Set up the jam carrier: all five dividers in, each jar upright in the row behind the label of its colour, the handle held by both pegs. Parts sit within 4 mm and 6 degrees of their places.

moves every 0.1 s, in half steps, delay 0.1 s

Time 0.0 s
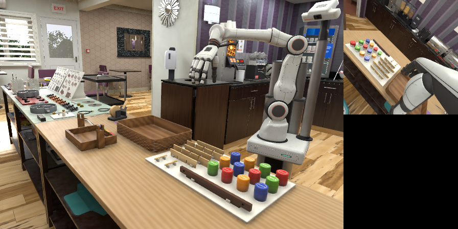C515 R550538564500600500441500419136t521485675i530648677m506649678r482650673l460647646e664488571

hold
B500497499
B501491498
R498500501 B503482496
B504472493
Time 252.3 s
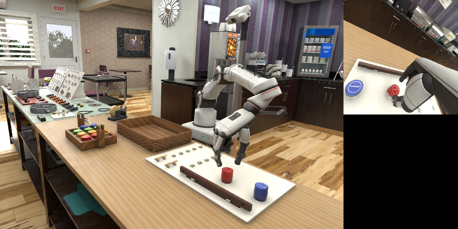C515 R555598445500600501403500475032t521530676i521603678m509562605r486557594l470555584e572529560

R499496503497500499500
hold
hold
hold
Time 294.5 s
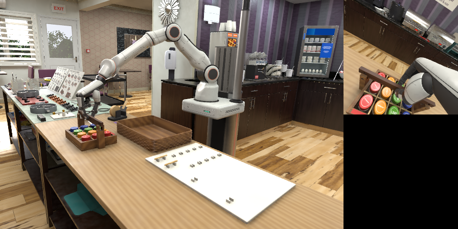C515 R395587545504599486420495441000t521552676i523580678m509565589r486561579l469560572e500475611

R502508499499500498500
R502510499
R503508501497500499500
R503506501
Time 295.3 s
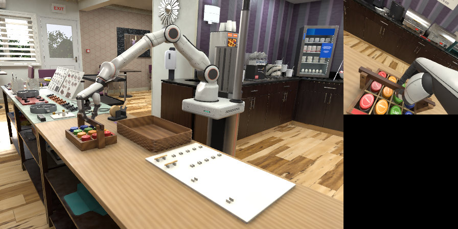C515 R395590545505599485420495441000t521552676i523580678m509565589r486561579l469560572e498477611

R501506502503500501500
R504508500
R503508498502500503500
hold
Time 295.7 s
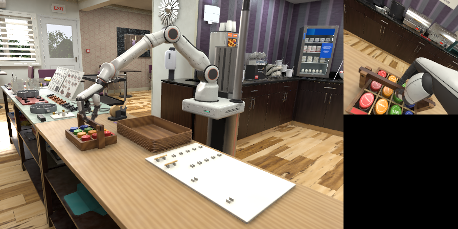C515 R395592545505599486420496441000t521552676i523580678m509565589r486561579l469560572e498478610

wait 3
Rt501510498i502490497
R503498501t500503499i500497499
Rt500499500i500501500
Ri500501500
Rt500498500i500501500
Rt500498500i499502500
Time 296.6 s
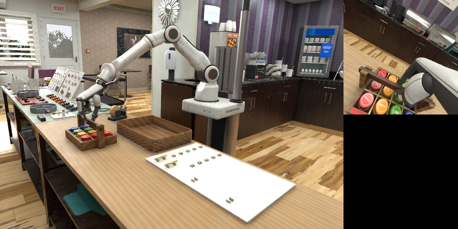C515 R395592545504599487420495441002t520550676i523582678m509565589r486561579l469560572e498477610

Rt500496500i499504500
Rt500498500
Rt501498500m500498504r500498503l501498503
R501494502i500502500m500499505r500499505l500498505
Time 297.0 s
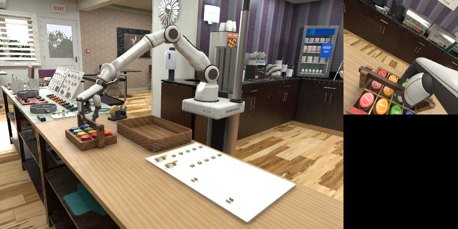C515 R395592545504599487420495441006t521547676i522585678m509564590r486560580l469559572e498477610

R501478502t501499500i500502500m500498510r500496507l501497508
R502458496500502500500t500499500m500500507r500498508l501498507
R507434472502508499500r500499506l501500504
R513424445502514499500t500501500i500499500m499500507r500500506l501500505
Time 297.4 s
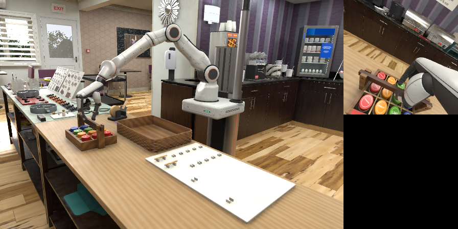C515 R395584543504599487418495443008t521546676i522587678m509562599r486557590l469556581e501474610

R519440425503518498500t500503499i500497499m499499505l501500503
R523460415503520498500t500501500i500499500m500500505
R526476413503520498500t500502500i500498500m500500501
R531482413505522497500t501506499i501494499m500500497r500501497l500500497
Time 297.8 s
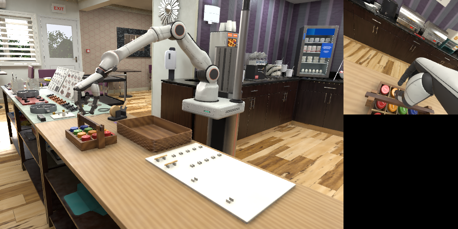C515 R399575526504599488410498456005t521548676i522586678m509562605r486557593l470556584e506473602

R535486415507522496500t500499500i499500500m499500500r500500501l500500501
R540490412506526494500t500497501i499502501m500500501r500500501
R551492403505534490500i499504501
R562496406507538489500
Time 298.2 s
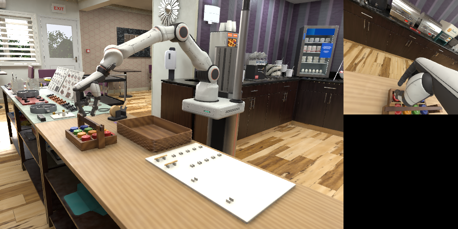C515 R408573506508599490403506476006t521547676i522586678m509562605r486557594l470556585e509478590

R565498415505538490500
R572498425505538490500
R576500437504540491500
R582500447503540493500
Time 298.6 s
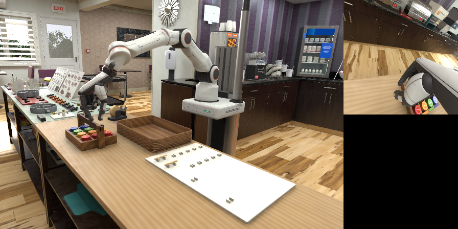C515 R423573489512599490401513506006t521546677i522586678m509562605r486557594l470556585e514486578

R589502457503540498500
R596504465506540501500
R600508471508540505500
R604512483509540506500
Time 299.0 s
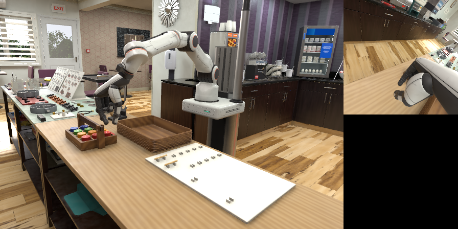C515 R443573481507599489408511537006t521546677i522586678m509562605r486557594l470556585e522489569

R611518490510540505500
R616522497511538507500
R621532505513538506500
R620542515512534504500
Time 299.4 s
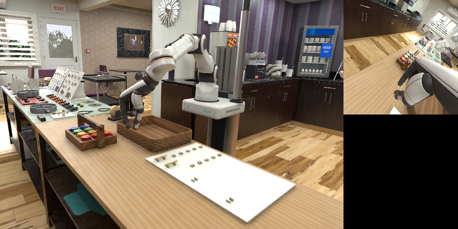C515 R467578480497600494422501563006t521546677i522586678m509562605r486557594l470556585e533493562

R616552520511532503500
R604564523510530501500
R580576523508526498500
R555578520507522496500
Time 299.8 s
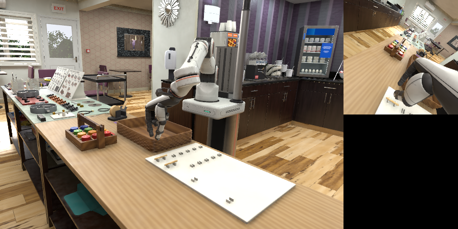C515 R488591484493600501439495579006t521546677i522586678m509562605r486557594l470556585e541498556

R529572513504516495500
R512558509502508496500
R504542507
R502522503
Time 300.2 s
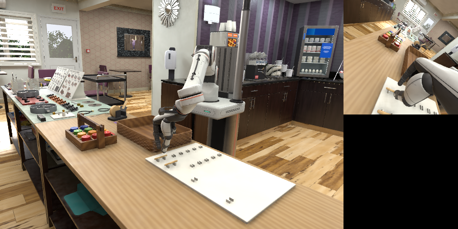C515 R492604485494600503445494583006t521546677i522586678m509562605r486557594l470556585e541506553

hold
hold
hold
hold
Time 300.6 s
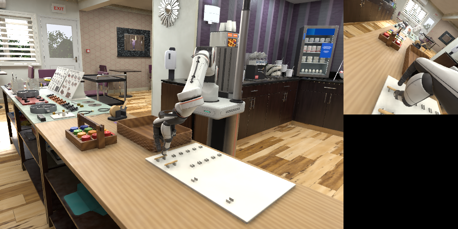C515 R492605485495600503445494583006t521546677i522586678m509562605r486557594l470556585e541507553

hold
R499498506
hold
hold
hold
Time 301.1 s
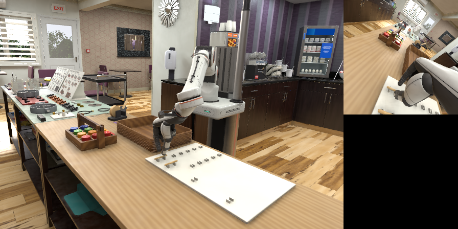C515 R492605486495600503445495583006t521546677i522586678m509562605r486557594l470556585e541506553

R499510503
R499522503501500497500
R499526503
R500522500t500501500
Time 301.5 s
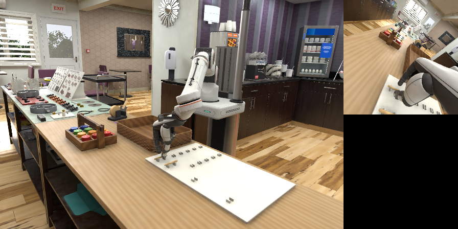C515 R492609486496600504445495583006t521546677i522586678m509562605r486557594l470556585e540510552

R501518502t500505499i500496499m500500499r500500499l500500498
R501512502t500502500i500499500m500500501r500500501l500499500
Rt500503499i500497499m500500499r500500499l500500499
Rt500499500i500501500m500500501r500500501l501500501
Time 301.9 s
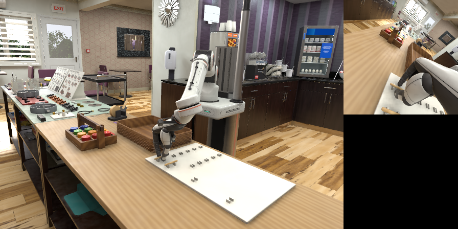C515 R492613486496600504445495583002t522549676i522584678m509562605r486557594l469555584e540512552

Rt500501500i500499500
R499498503t500502501i500498501
Rt500503501
Rt500504500i501496500
Rt500506500i501494500
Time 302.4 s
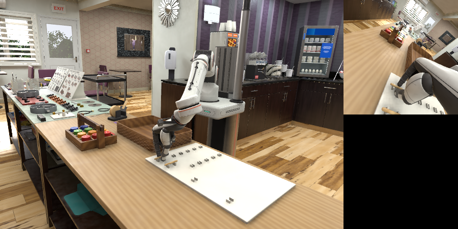C515 R492612485496600504445495583000t522552677i523582678m509562606r486557594l470556585e540512552

Rt500503500
Ri500499499
Rt500506498i500495498m500500498r500500498l500500499
Rt501511496i502490496m500499495r500500496l500500496
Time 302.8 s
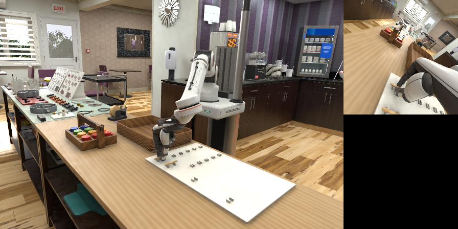C515 R492612485496600504445495583000t522553678i523579678m509562606r486557594l470556585e540512552

Rt501513495i502488496r500500496l501500496
Rm500500495r500500496l501501496
R499494503t501513496i502488496m500500495r500500496l501501496
R499490503r500500496
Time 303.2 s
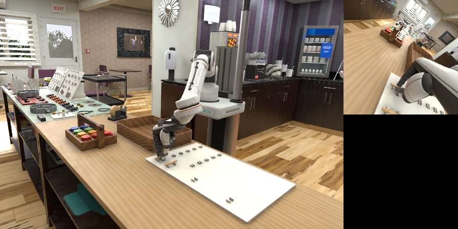C515 R492612485496600504445495583000t522555676i523578678m509562599r486557589l470556580e540511552

R499482503m500500496r500501496l500501497
R502476503m500500496r500501496l500501497
R501470502
R501468502m500500496r499501496l500501497
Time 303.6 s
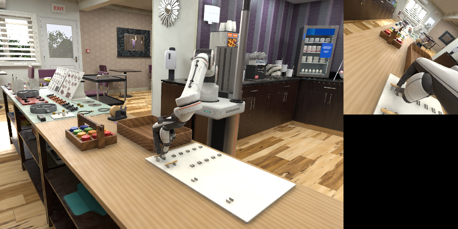C515 R492609486496600504445495583000t522555676i524578678m509562594r486557584l470558576e540509552

R499472503
R499480503m500501497r499502498l500501498
R499490503
Rm500502498r500502499l500501499
